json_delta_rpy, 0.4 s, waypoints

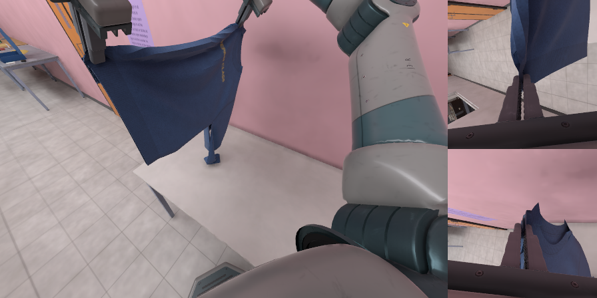R 881 -447 1500, 76 -4 -64, -61 -37 -70, 6. L 558 62 1501, 62 34 -71, -61 -37 -70, 5. Base. Head -24 46. Camera 131 -36 1583, 63 -28 -72, -41 -91 0

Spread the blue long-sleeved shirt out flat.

{"right": {"position": {"x": -14.8, "y": -9.5, "z": -50.8}, "rotation": {"roll": -0.7, "pitch": 4.2, "yaw": 1.3}, "grip": 0.06}, "left": {"position": {"x": -14.7, "y": -8.8, "z": -51.4}, "rotation": {"roll": -1.0, "pitch": 3.5, "yaw": 1.0}, "grip": 0.00}}
